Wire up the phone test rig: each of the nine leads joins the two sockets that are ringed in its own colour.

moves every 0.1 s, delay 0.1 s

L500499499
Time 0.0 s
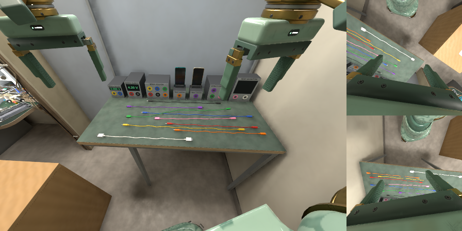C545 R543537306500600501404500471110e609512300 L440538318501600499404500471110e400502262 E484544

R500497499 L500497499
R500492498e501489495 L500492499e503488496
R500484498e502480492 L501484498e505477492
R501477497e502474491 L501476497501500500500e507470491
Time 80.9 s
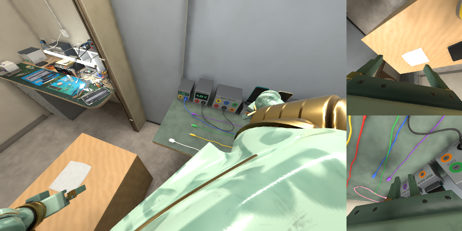C552 R625637348536591520453500588022e614579267 L402632257481591536412500453110e431609173 E460551

R533501476499519500500
R532500477499519500500
R532500476500519499500
R532500476500520499500
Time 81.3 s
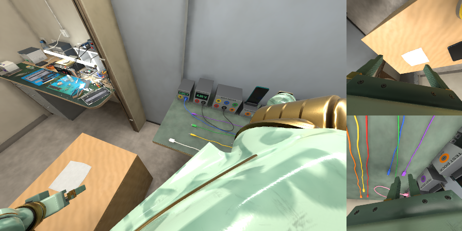C552 R638637338539592508480500598022e613580262 L402631257481591536412500453110e431609173 E460551

R532503477500520500500
R530506479500520500500
R525515481500519500500
R519525485499518499500
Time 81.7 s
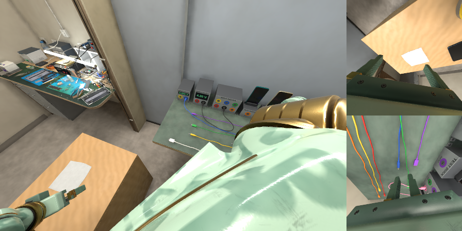C552 R652638328540592497509500600022e613580261 L402631257481591536412500453110e431609173 E460551

R512534491500516499500
R505537496500512500500
R500532499500508500500
R499518500
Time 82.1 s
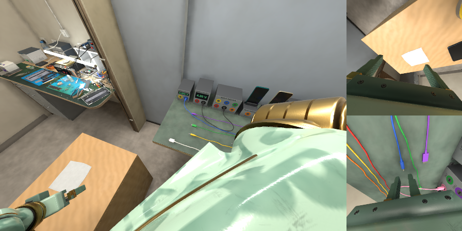C552 R657651323538591487531500595022e610585266 L402631257481591536412500453110e431609173 E460551

R499506501
R500501500
hold
hold
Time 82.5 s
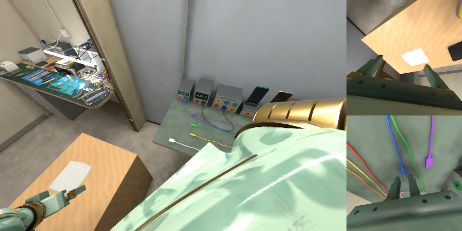C552 R657656323538591486534500594022e609586268 L402631257481591536412500453110e431609173 E460551

hold
hold
R499509500500501500500
R498517500
R498518501500501500500
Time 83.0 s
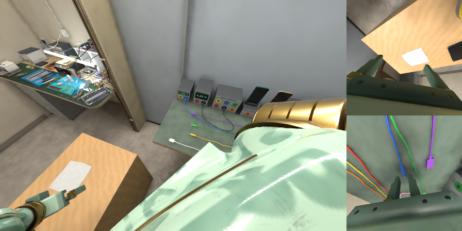C552 R657659323538591486535500594022e609587268 L402631257481591536412500453110e431609174 E460551

R499514501
R500508500
hold
hold
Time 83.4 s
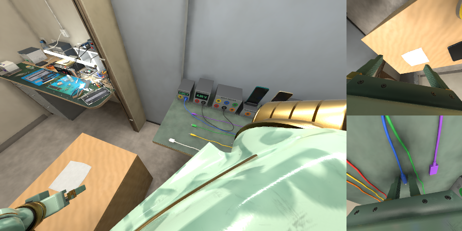C552 R657663324538591486535500594022e607589271 L402631257481591536412500453110e431609174 E460551

R500501499500500500496
hold
hold
hold
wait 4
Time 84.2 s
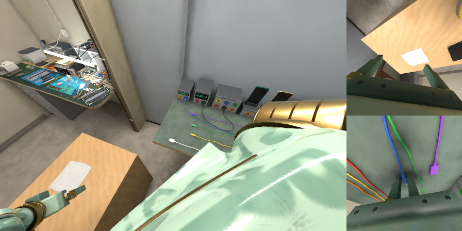C552 R657663323538591486535500594018e607589271 L402631257481591536412500453110e431609174 E460551

R500501500500500500482
hold
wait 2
R501499501
R501489501500498500500
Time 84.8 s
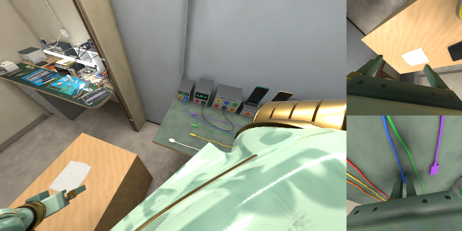C552 R656663323538591485535500594010e607589270 L402631257481591536412500453110e431609174 E460551

R500476501500495500500
R499463500500492500500e511485482
R498455501500490500500
R492456506500487500500
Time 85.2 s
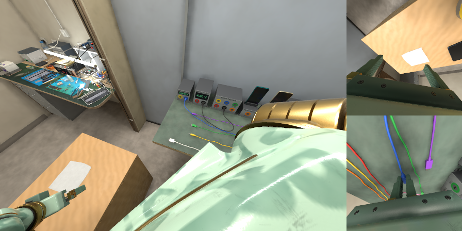C552 R656654324539591488529500596010e610586266 L402631257481591536412500453110e431609173 E460551

R485461512500484500500
R478472517499482500500
R472483522499482500500
R468492525500481500500
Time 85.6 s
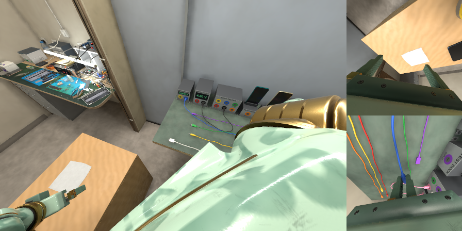C552 R651638329541591497507500600010e613580261 L402631257481591536412500453110e431609173 E460551

R466497527500481500500
R466499526500481501500
R465500527500481501500
R465500526501481500500
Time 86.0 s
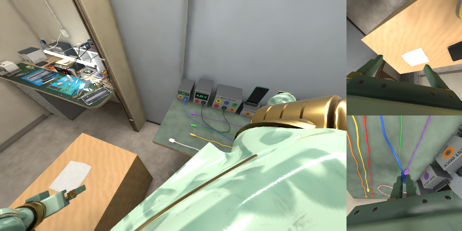C552 R637636340540591508480500598010e613580264 L402631257481591536412500453110e431609173 E460551

R465499527501481500500e501499515
R464499527500481500500e502497518
R465500526500482501500
R465500526500481501500
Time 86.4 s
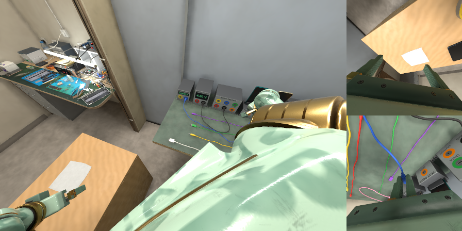C552 R622637351537591519454500589010e614580271 L402631257481591536412500453110e431609173 E460551

R465499526500481500500
R464498526500481500500
R464499527501481500500
R464499526500481500500
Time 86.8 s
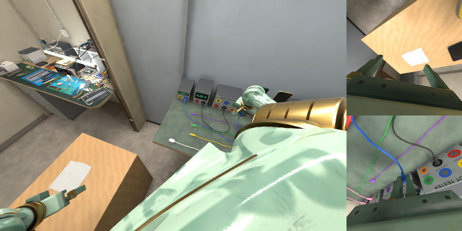C552 R607637362530591527432501573010e613580279 L402632257481591536412500453110e431609173 E460551

R465500526500481501500
R469503525500481501500
R475508525501482500500
R487513523501484500500
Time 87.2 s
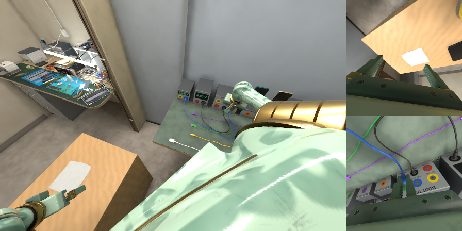C552 R593637373521591534414500552010e611579290 L402632257481591536412500453110e431609173 E460551

R498516519501488501500
R503512513500493501500
R503505507
hold
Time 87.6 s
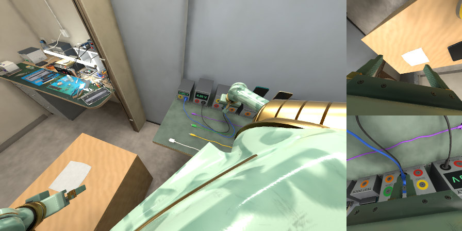C552 R590643382514591538406500535010e609579295 L402632257481591536412500453110e431609173 E460551

hold
hold
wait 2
R502499500
R505498501
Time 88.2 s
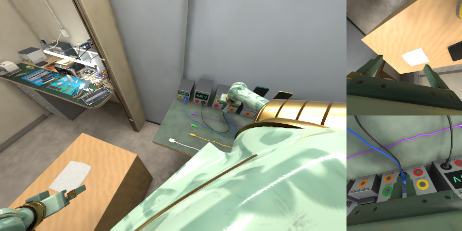C552 R590644382514591538406500535010e608579296 L402632257481591536412500453110e431609173 E460551

R506497502
R506497502
R505498504
R504499505
